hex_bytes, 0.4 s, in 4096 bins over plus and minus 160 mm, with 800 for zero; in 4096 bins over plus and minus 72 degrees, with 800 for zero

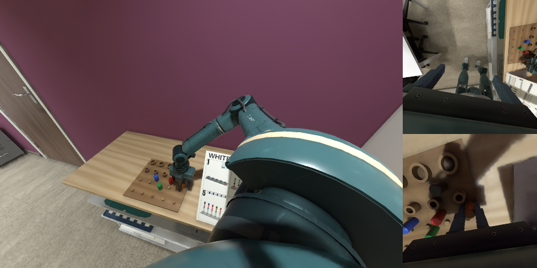R -87 599 398, 0 100 0, 95 0 -31, 22. L -372 186 26, 0 100 0, 61 0 79, 110. Base. Head -52 36. Camera 629, 0 59 81, 100 0 0

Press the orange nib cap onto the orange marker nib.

8017FF700800800800E55800800800800800800000800800800800800
